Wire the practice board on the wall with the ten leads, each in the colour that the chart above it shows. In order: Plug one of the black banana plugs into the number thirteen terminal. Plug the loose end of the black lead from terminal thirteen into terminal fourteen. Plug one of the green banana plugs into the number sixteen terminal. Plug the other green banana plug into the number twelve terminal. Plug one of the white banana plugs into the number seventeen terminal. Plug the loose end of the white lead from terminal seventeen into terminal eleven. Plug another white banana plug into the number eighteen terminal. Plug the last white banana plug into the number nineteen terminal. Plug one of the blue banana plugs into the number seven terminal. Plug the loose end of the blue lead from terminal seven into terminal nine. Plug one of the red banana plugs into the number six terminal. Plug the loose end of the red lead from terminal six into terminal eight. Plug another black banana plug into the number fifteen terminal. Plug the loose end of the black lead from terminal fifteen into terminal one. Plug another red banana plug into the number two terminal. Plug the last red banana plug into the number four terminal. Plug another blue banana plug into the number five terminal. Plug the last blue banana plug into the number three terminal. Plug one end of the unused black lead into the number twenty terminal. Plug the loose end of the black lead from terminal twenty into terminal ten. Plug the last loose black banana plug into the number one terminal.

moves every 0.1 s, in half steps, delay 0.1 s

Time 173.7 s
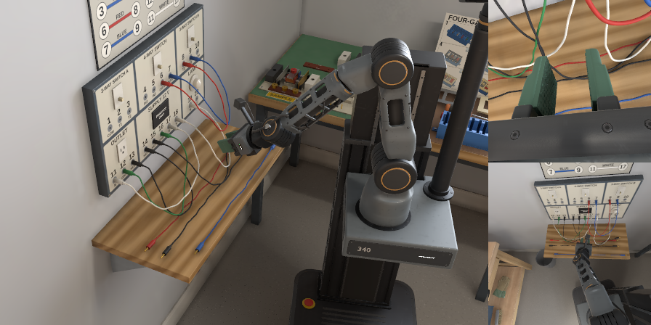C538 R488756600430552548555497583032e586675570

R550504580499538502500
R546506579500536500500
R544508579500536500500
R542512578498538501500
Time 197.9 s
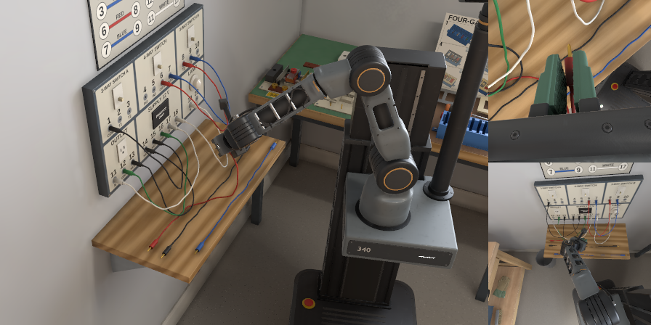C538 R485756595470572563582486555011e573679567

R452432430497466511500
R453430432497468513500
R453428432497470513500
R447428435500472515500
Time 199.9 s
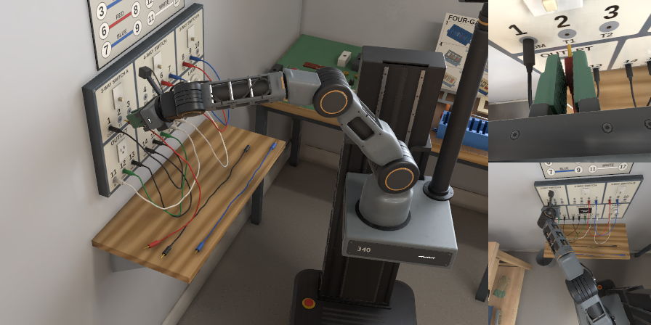C538 R429720572423554535542500591011e551692563

R485502506500496500500
R485502506
R489500505
R489500505
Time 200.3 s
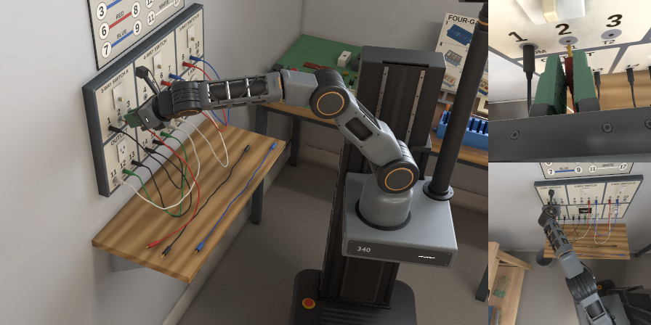C538 R426721573423554534540500592011e549694564

R487500506
R491500505
hold
hold
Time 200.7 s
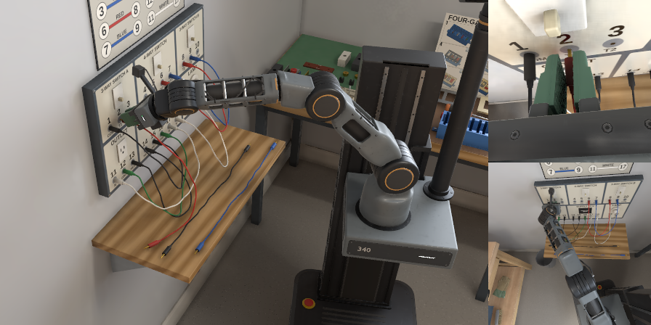C538 R424721574423554534540500592011e547696564

R489502505501500502500
R482502509
R480502510501500502500
R480504510501500504500
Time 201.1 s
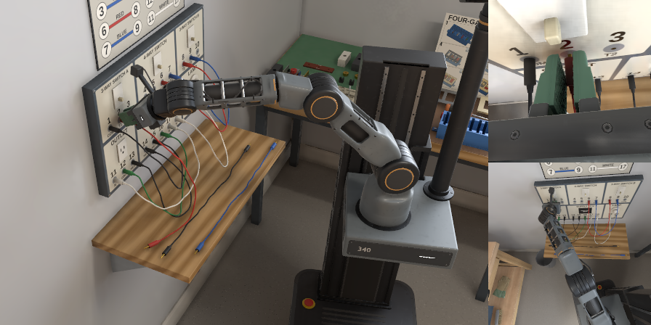C538 R423721575423554534540500592011e546697564

R480504510
R480504510
R478504510
R476504511
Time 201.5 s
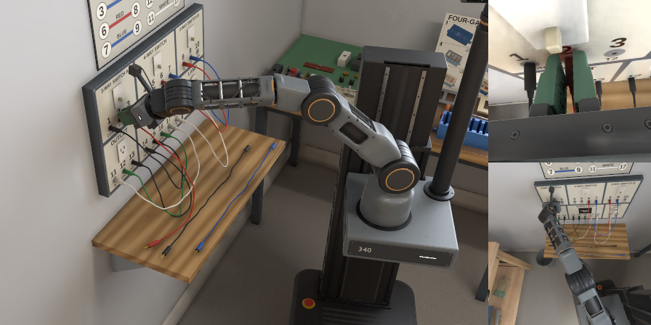C538 R422721575423554534540500592011e544699564

hold
R480504510
R489504505
R496502501501500502500
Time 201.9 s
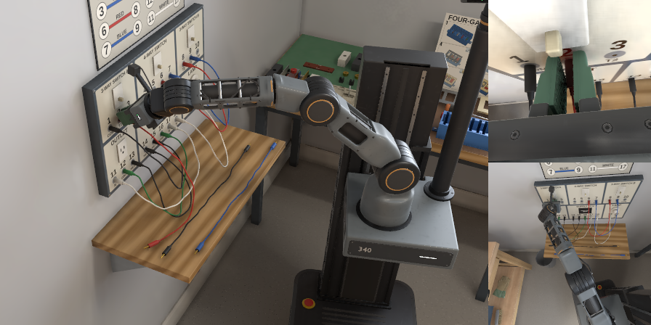C538 R422721575423554534540500591011e543699565

R500502500
R504502501
R506500498500500500500
hold
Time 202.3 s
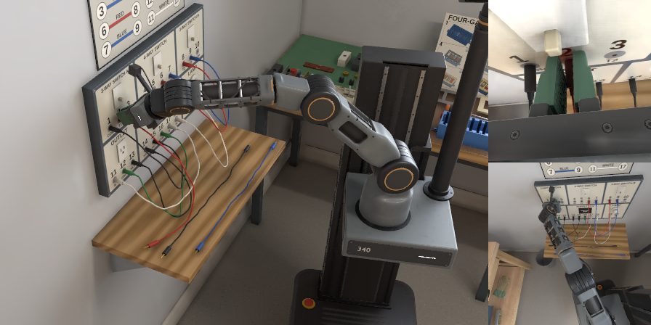C538 R422721575422553534540501592011e545698565

hold
R506500498499500498510
R506500498499500498507
hold
hold
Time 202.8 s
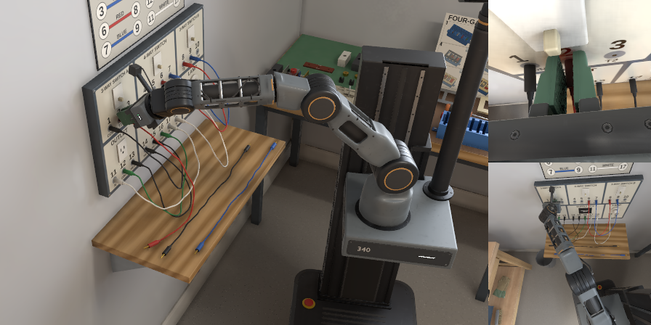C538 R422721575422553533540501592011e545698565

hold
hold
hold
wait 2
R500500500
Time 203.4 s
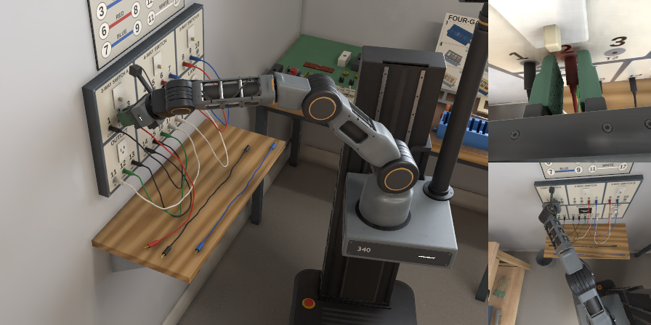C538 R422721575422554533540501592018e545697564

R512494497
R534480487
R550476472504494501506
R554488461511484501500
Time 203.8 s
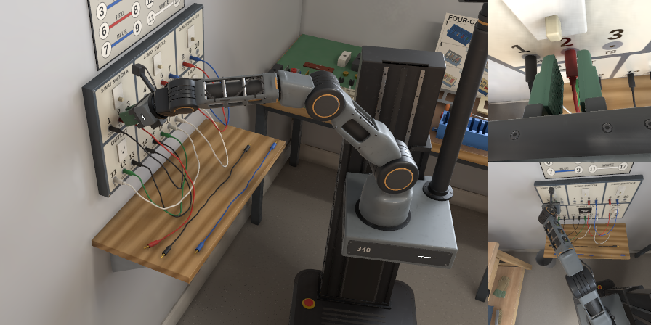C538 R426719573422554533540501592018e549694564

R550506453513474503528
R542518449513470503500
R538526450511468503500
R536532449509466502500
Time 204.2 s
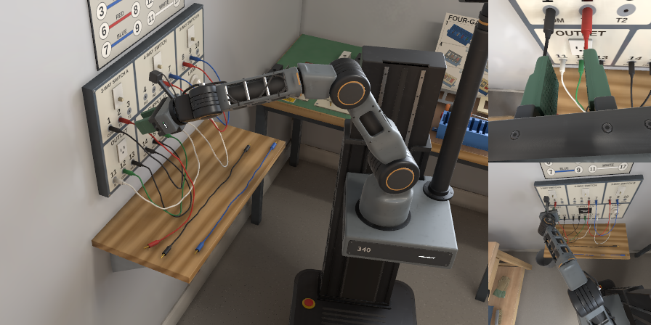C538 R436719564416549524524493597033e561685563

R534534449509466502500
R532534450509468502500
R532534450506468500500
R535534451504466501500
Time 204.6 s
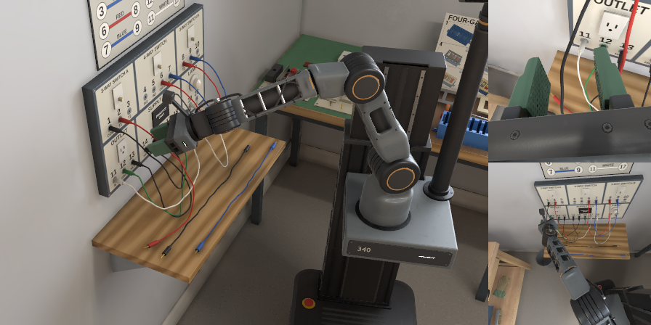C538 R444726553412547506499485599046e568681563

R535534451504466501500
R534536449504466499500
R534540449501464498500
R531544454501464496500
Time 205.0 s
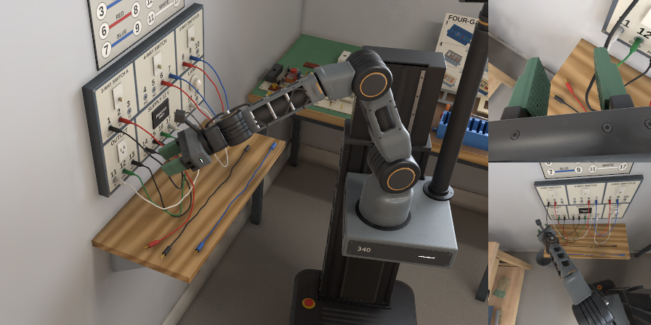C538 R451733542413546485474482595046e572680563

R526552460500466494500
R518562466498468492500
R508568475497468490500
R500574484497466488500
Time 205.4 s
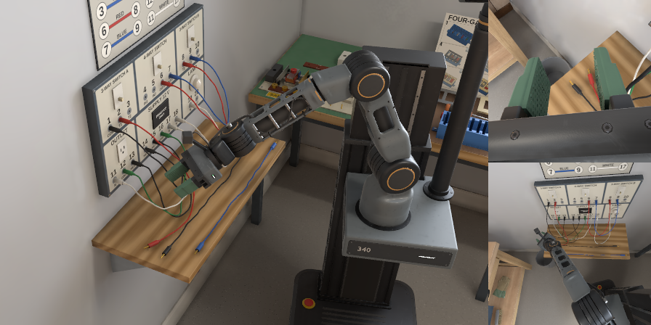C538 R456744533421550463450483585046e570681563

R490576492495466489500
R482578503493468489500
R477578508493468489500
R475574513494468491500
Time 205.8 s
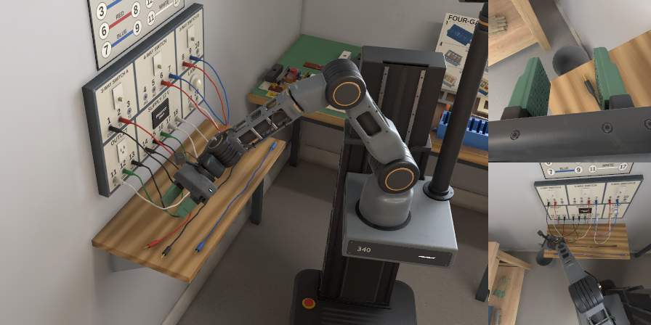C538 R454761531437554444429491570046e556688565

R472572520494468491500
R470570527492468494500
R466564536493474496500
R461556548496482499500
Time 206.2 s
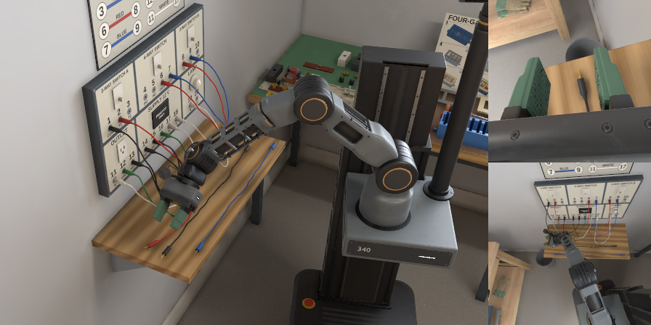C538 R448778535457554428414499550046e540703570

R462544550498490501500
R468532544
R479518529500500500500
hold
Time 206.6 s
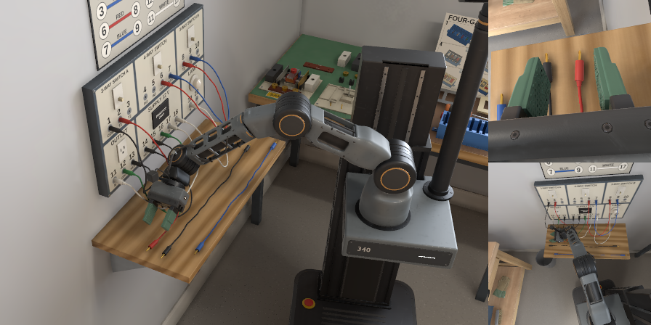C538 R440788545465553423409500542046e531719576

hold
hold
R500500500
R499506496500504500486
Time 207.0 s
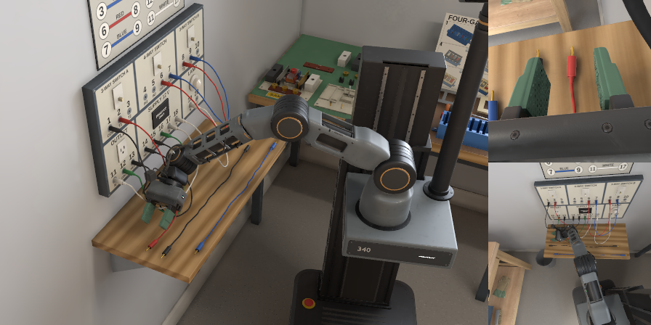C538 R439789546464553423409500542046e530720576

R494530479500516500500
R493552467500526500500
R498550478500518500500
R500532494
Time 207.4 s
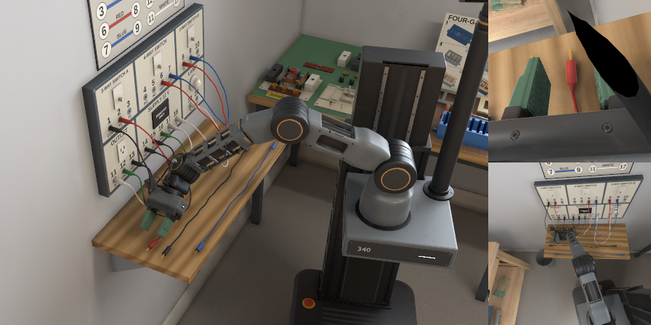C538 R438795542456553427414500552041e530721574

R500520500
R500514500
R500508500
hold
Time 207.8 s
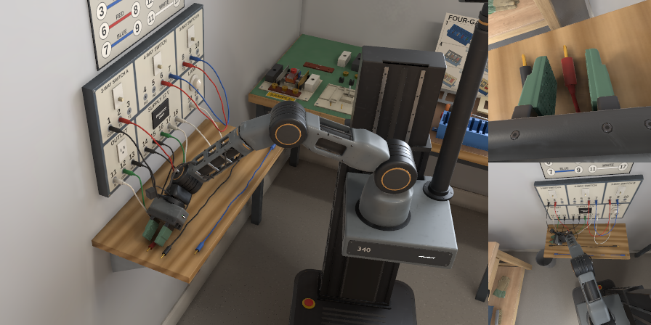C538 R438800542455553428416500554032e529723573

hold
R500504500500502500468
hold
R500504500499500498500
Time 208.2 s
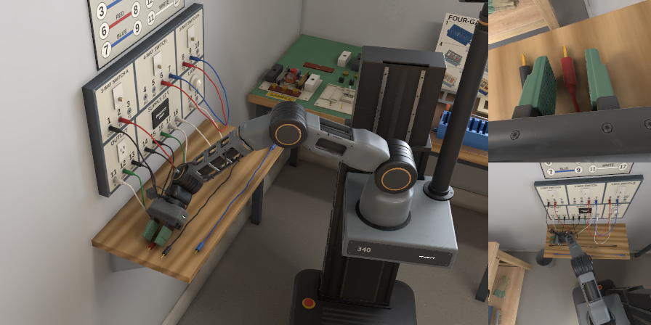C538 R438800541454553429416499554031e529723573

hold
hold
R503504497
R503504497
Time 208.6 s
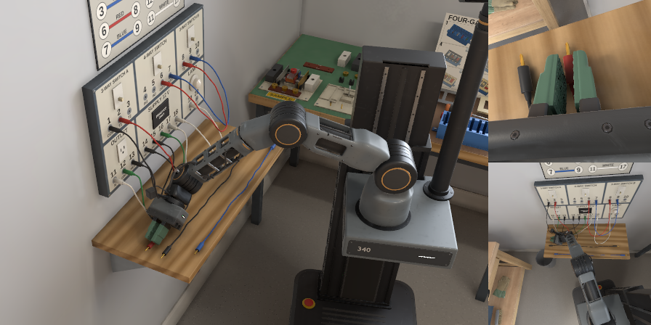C538 R438800542454553429416500554011e528723573

hold
hold
R501500498
R501476498
R507450494
